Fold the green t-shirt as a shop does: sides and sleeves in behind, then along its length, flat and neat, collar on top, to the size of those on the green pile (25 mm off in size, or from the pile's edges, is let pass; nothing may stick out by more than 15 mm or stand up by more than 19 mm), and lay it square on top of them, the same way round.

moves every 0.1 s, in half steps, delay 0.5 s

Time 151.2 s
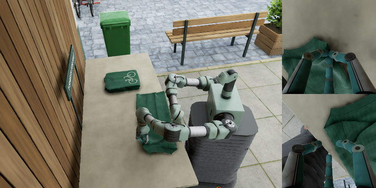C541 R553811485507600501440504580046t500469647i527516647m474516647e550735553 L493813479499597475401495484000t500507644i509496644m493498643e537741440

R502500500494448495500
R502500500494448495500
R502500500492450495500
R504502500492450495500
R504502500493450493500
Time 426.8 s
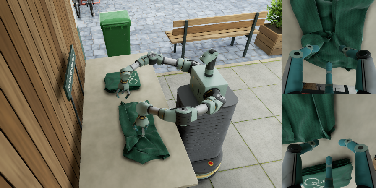C541 R449802595483598499414485549061t500461646i533519647m467519647e516736637 L491801493495600499574505568061t500539646i534481646m466481647e555729460

R540460504494546495500t500495500i505503500m495502500 L529458477502450500500t500504500i505497500m495498500
R540460504496544496500 L529460475502452500500t500503500m496498500
R542462505496542496500t500495500i505502500m496502500 L531462473502452500500t500505500i504498500m496498500
R542466505496542496500i503502500m497502500 L531464473502454500500i503498500m497498500
R544468505494540495500t500496500i504502500m496503500 L531464473502456500500t500504500i504498500m496498500
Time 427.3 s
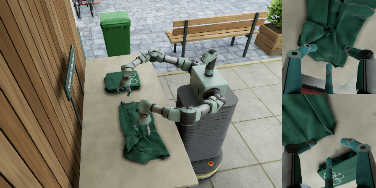C541 R455793595486599500433490573073t500455646i538522647m462523647e518730639 L495792489495600499546503589073t500545646i538478646m462477647e560724457

R544470505494540495500t500497500i503502500m496502500 L531466471502456500500t500503500m497498500
R544472505494538495500t500496500i504502500m496502500 L531470473502458500500t500504500i504498500m496498500
R542474505496536496500t500496500m497502500 L531472473502460500500t500504500i503498500m497498500
R540476504496534496500i503502500m497502500 L529474473502464500500i503498500m497498500
R540478504496532496500t500496500i503502500m497502500 L529476475502466500500t500503500i503498500m497498500
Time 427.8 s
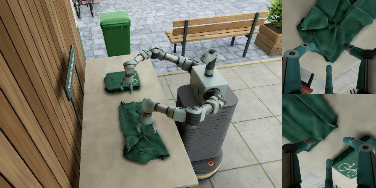C541 R462787596489599501457494590086t500449646i544525647m456525647e520725643 L501785484495600499515502599086t500551646i544475646m456475647e566721452

R538480504496528496500 L527478477502468500500
R536482504496526496500t500497500i503502499m497502499 L527480479500470500500t500503500i503498500m497498500
R534484504496524498500 L525482479500472500500i502499500
R530486505498522498500i502501500 L522484482500476500500
R522490504498516498500 L515488488
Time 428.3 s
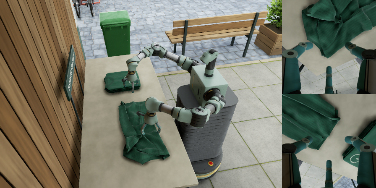C541 R470782596492600500481498598096t500444646i548528647m451528647e523722648 L506780479495600499488500599096t500556646i549472647m451472647e572719448

L509492493500492500500
L504496498500496500500
hold
hold
hold
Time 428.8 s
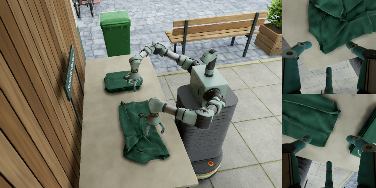C541 R477779597494600499498501600104t500440647i552530646m448530646e525720652 L511777474495600499469499595103t500559647i551470647m448470647e577718445

R504502496500504500500 L504502502500494500500t500501500
R509506491500510500500t500499500 L504506502500488500500i501499500
R512510485500516500500 L504512502500482500500e494502503
R514512483500520500500t500499500i501500500m499500500 L504514502500478500500t500501500i501499500m499499500
R514514481500522500500 L504516502502476500500
R516516482500524500500t500499500i501501500m499501500 L504516504502474500500t500501500i501499500m498499500
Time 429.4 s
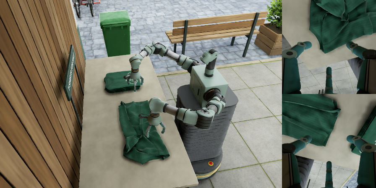C541 R477779597495600499501501600104t500440647i552530647m448530646e525720652 L511776474495600499466499594103t500559647i551470647m448470647e578718444

R516518480500526500500 L506520505502472498500t500501500
R517518478498526498500t500498500i501501500m499501500 L506520505500470498500t500501500i502499500
R517520478498528498500t500499500 L504522504500468500500t500501500
R517522478498530498500t500498500i501501500m498501500 L504524504500466500500t500502500m499499500
R517524478500532500500t500499500 L504526504502464500500
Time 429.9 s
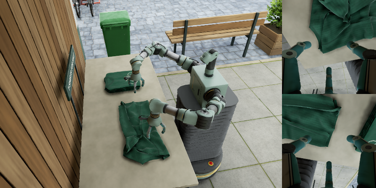C541 R479781594495600500511501599105t500439647i553530647m448530646e525721651 L511779474495600499456499590105t500561647i552470647m448470647e578718444

R519524478500534500500t500499500i502501500 L506526505502464500500i501500500m498499500
R519526476500534498500t500499500 L506528505502462498500t500501500
R519526476500536498500t500498500m498501500 L506530505500460498500t500501500i502499500
R519528476500536498500 L504532504500458498500t500501500
R519532478498538498500i501501500 L504532504500458500500t500502500i502499500m499499500
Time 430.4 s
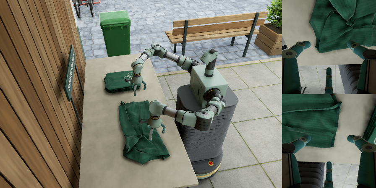C541 R482785590496600500529501596108t500438647i554531647m447531646e523723649 L512783474496600498438499579108t500562647i554469647m446469647e577721443

R517532478498538500500t500499500 L504532504502458500500
R516532480498540500500t500499500i502501500m499501500 L505534507502456500500t500502500i502499500m498499500
R516532480500540500500t500499500 L505534507502456498500
R516534482500540498500t500498500i502501500m498501500 L505536507500456498500t500502500m498499500
R516536482500540498500 L504536504500456498500t500501500
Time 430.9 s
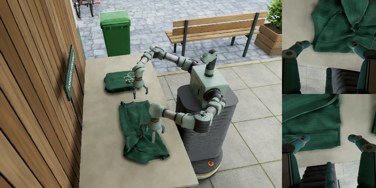C541 R485790585497600501550500586112t500436647i555532647m444532646e521726646 L513789475497600498420499560111t500564647i555468647m445468647e576724443

R514536483498540498500t500498500i502501500m498501500 L504536504500454500500t500501500i502499500m498499500
R514536485498540498500 L504536504502454500500t500501500
R514536485498540498500t500498500m498501500 L506536505502454500500t500502500
R512534487500540498500t500499500 L506536505502456500500
R511534489500540500500t500499500i502501500 L504536504502456500500i501499500m498499500
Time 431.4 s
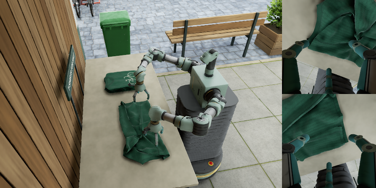C541 R488797581498600501572500570116t500434647i557533647m443533646e519731644 L513797476499600499406499534116t500566647i557467647m443467647e575729442

R509534491500540500500t500499500 L504536504500456498500t500501500
R509536493498540498500m499501500 L504536504500456498500t500501500i502499500
R509536495498538498500t500499500 L504534504500458498500t500501500
R506536497500534498500 L503534506502462500500
R506532497500524500500m499500500 L504534504502472500500
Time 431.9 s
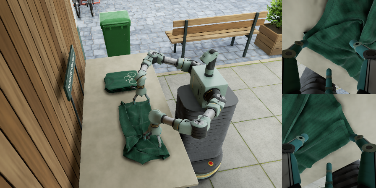C541 R490805577500600501588499548121t500431647i559534647m441534647e517737642 L513804476499600499400499503120t500569647i559466647m441466647e574734441

R506532497500514500500 L504534504
R506530499 L504532504
R506532499 L504530504
R506530501 L504528504
R504530498 L504528504
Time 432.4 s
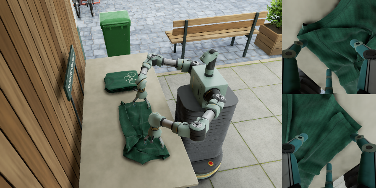C541 R492812576502600501597498523124t500430647i560535647m440535647e516743641 L514812477501600500403500475123t500570647i561465647m440465647e573739440

R504528500 L504528504
R504528500 L502526504e489508507
R502524500 L502524502e491508505
R504522500 L502520502
R502520500 L504518502
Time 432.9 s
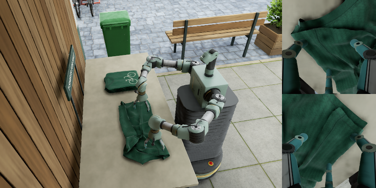C541 R492819575502600501599498517124t500430647i560535647m439535647e515747640 L514819477501600501405501468123t500570647i561465647m440465647e572743440

R504518502 L504518502
R506512505 L506512505
R509506509 L508504505500502500500
R513504512 L511500507
R516502516 L515500506
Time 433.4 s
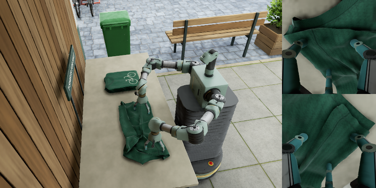C541 R493824574502600501599498517124t500430647i560535647m439535647e515751639 L514824478501600501405501468123t500570647i561465647m440465647e571745441

R520502518i500501499 L517500508498502500500
R520502520 L519500506498504500500m499499499
R522502521 L521498508i499499499
R524502521m501501500 L521498508500504500500
R526502521i501501500 L523498509m500499500
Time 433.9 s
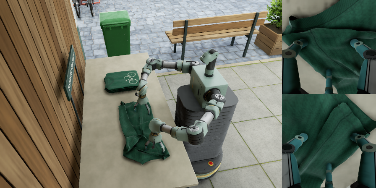C541 R493827575502600501599498517124t500430647i561535647m439535647e515752640 L515827478500600501405501469124t500570647i561465647m440465647e571746440

R528502523 L523498509500504500500i500499500
R527502525i501501501 L523498511500504500500t500499500m501499500
R529502525m502501501 L525498511500504500500
R529502527 L525498511500504500500
R529502527i499500501 L527498511500504500500t500499500
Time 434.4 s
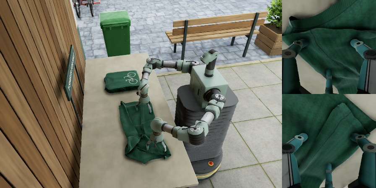C541 R497827578502600501598498517125t500430647i561535646m438535646e516752644 L518827479501600500404500470124t500571647i560465646m439465646e572746440

R529502527 L527498511500504500500
R531502528m502500500 L527498511500506500500t500499500
R531502528500498500500 L527498511i500499501
R531502528 L527498509500506500500
R531502528i499501500 L527498509i500500501m501500501
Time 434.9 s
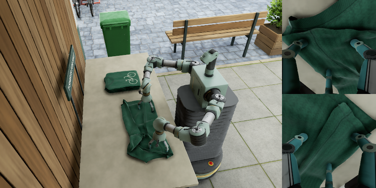C541 R502827582502600501599498517126t500430647i562535647m439535647e517752648 L522827481500600500404500473124t500570647i561465646m439465646e574746438

R531502528 L525500511500504500500
R531502526 L525500511500504500500
R529502525i500501499 L525500511500504500500
R527502525m501500500 L525500511500504500500
R527502525 L525500509500504500500i499500500
